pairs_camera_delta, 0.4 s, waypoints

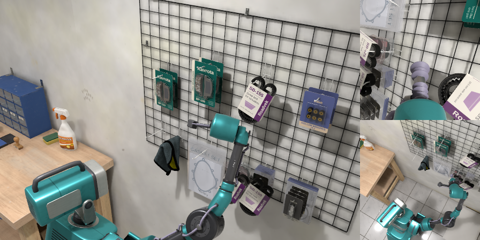R 137 33 1135, 9 7 99, -8 -99 8, 40. Camera 2042, 0 -87 -49

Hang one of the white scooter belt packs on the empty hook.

position x=+22 y=-32 z=-32 rotation rx=+12.9 ry=+8.9 rz=+8.4
